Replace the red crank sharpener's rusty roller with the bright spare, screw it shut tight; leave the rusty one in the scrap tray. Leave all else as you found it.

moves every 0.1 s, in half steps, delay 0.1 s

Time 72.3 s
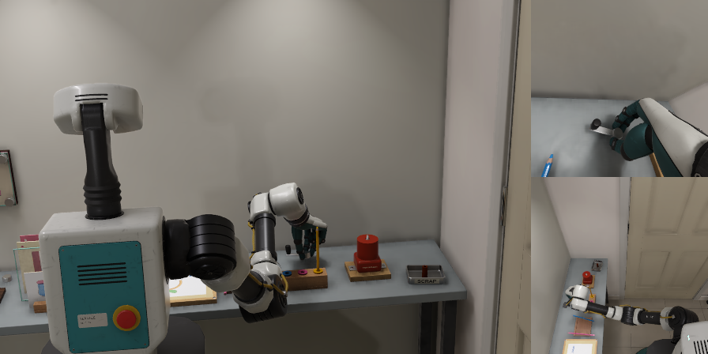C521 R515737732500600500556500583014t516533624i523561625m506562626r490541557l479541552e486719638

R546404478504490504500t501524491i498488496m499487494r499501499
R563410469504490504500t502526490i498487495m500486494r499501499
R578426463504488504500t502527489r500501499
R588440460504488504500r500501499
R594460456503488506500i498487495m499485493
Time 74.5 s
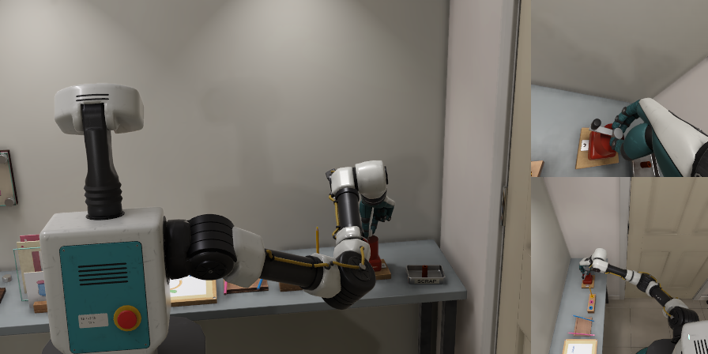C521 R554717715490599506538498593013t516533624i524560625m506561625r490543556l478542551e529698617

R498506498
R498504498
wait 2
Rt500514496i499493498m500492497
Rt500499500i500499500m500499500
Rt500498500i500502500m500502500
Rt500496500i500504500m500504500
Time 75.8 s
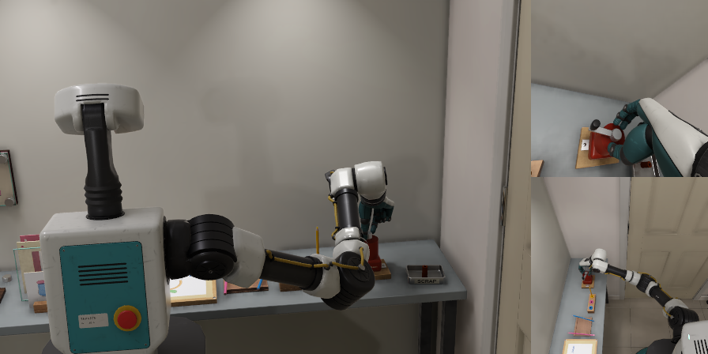C521 R554716715492600505537498593031t516523625i524570625m506570625r490541561l478540555e529699617

R464480503491500487500r500500502l501499504
R456490502493500489500r500500502l500501503
R457492504497500492500r500500502l500500502
R469494509r500500502
R480496518r500500502
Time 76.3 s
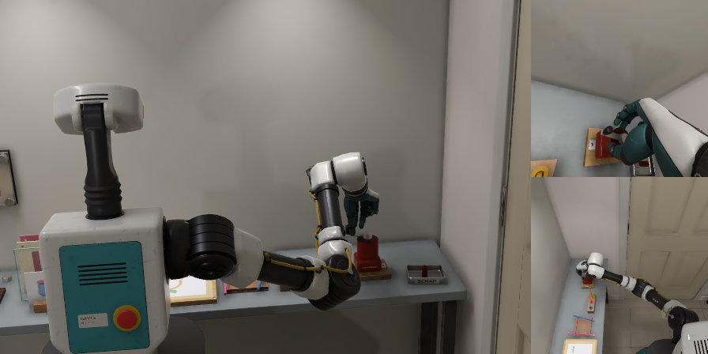C521 R545713716500600501537500593031t516524625i523569625m506570625r490541564l478539559e522703623

R489498529
R494498542r500500501
R505496555
R521496560t500501500
R543494554t500502499
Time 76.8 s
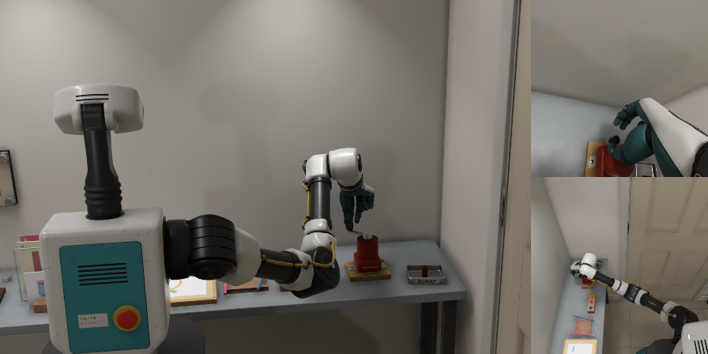C521 R545714727500600500537500593032t515523625i523569625m506570625r490541566l478539560e513703635

R564494544
R579496517
R586496485t500503500
R581496451t500502500
R565496427
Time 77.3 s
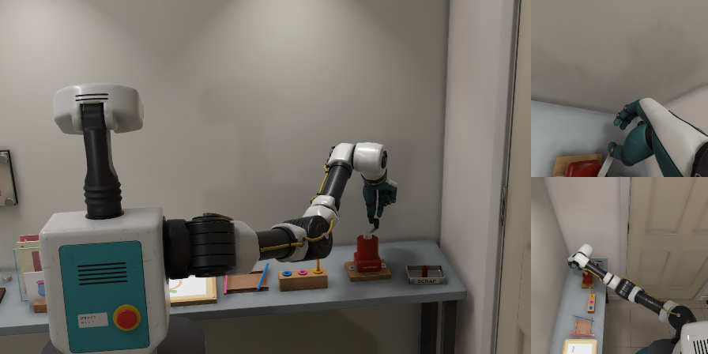C521 R562714732499600500537500593030t515525624i523569625m506570625r490541566l478539560e510688646

R534496415
R504496410
R473496417t499499500
R446496427
R420496449t499498500
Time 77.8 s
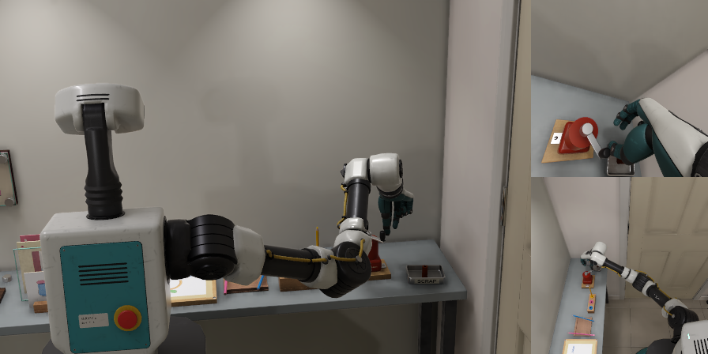C521 R566714712501600501537499593029t515526624i523569625m506570625r490541566l478539560e528695623

R404496477
R405498512t500498501
R416498545t501498501
R440496569
R470496586t502499500
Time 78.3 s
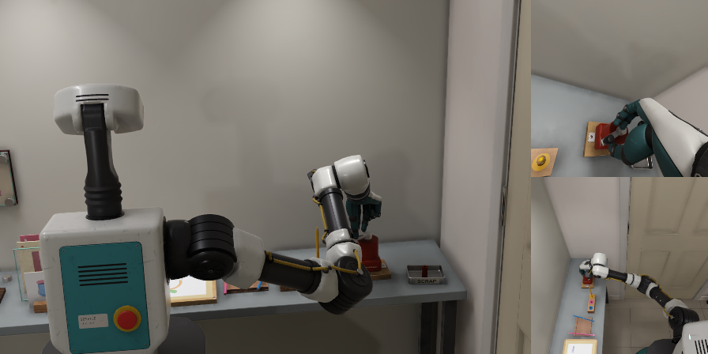C521 R545714713500600501537499593031t514524625i523569625m506570625r490541566l478539560e528701617

R499496582
R518496564
R529496541
R528496523
R519496510t501502500
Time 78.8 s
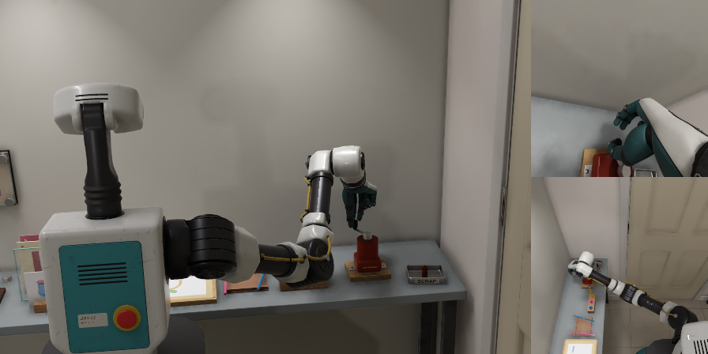C521 R547714730499600500537500593032t515522625i523569625m506570625r490541566l478539560e510700640

hold
Rt500502499
Rt500502499
hold
R500496500t500503500
R508494505
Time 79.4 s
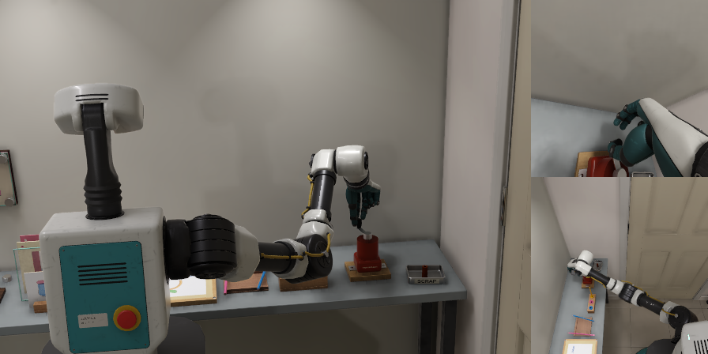C521 R549714731500600500537500593031t516523624i523569625m506570625r490541566l478539560e510698641

R519496510
R531496511t499503500
R541496508
R557496495
R568496478
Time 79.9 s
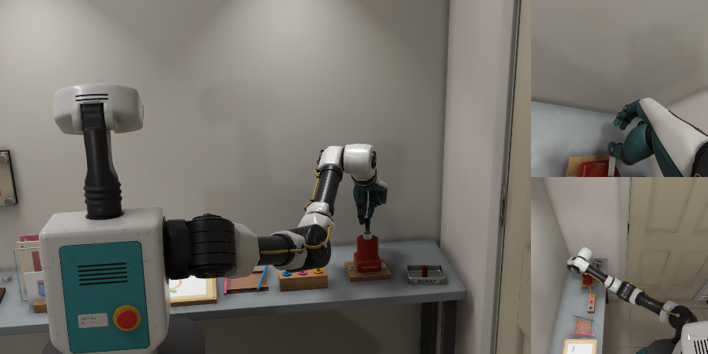C521 R555714733500600500537500593030t515525625i523569625m506570625r490541566l478539560e509692645

R567496448t499501499
R555494423
R526496410t499499500
R496496413t499498500
R463496422
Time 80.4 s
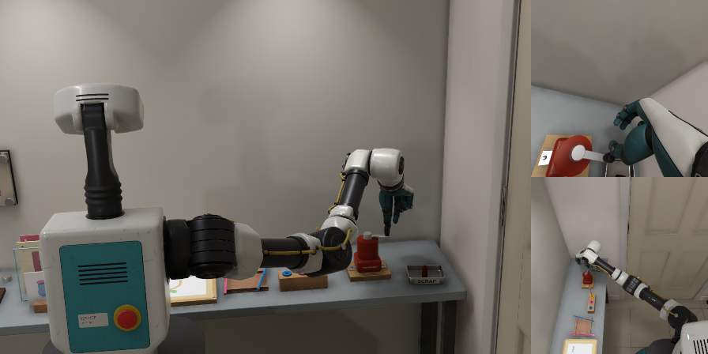C521 R570714721500600501537499593028t515527624i523569625m506570625r490541566l478539560e521693633

R434494434t499498500
R407496458t500498500
R394498491
R403500528t501498501
R422498563t501498501
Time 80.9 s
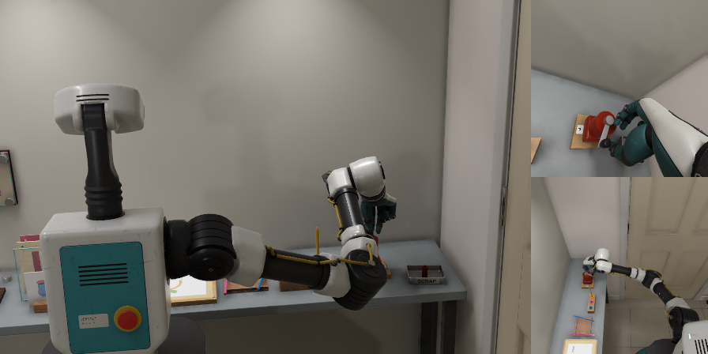C521 R553714708501600501537499593029t514525624i523569625m506570625r490541566l478539560e533696611

R452496588
R487496599
R522496590t502500500
R552496567
R575496543t501501500
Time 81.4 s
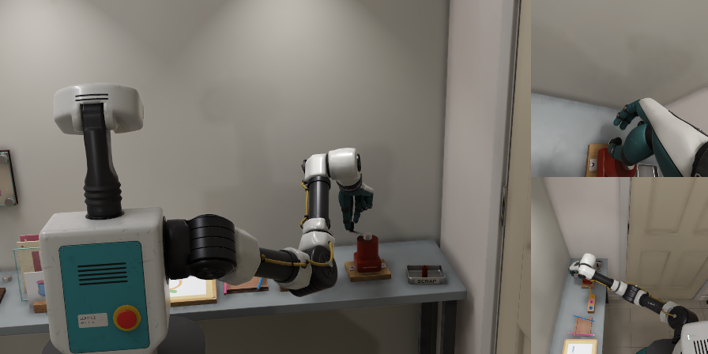C521 R545714728499600500537500593032t514522625i523569625m506570625r490541566l478539560e510701638

R589496510t501502500
R596496480
R585496443t500503499
R564496417t499502499
R528496408t498502499
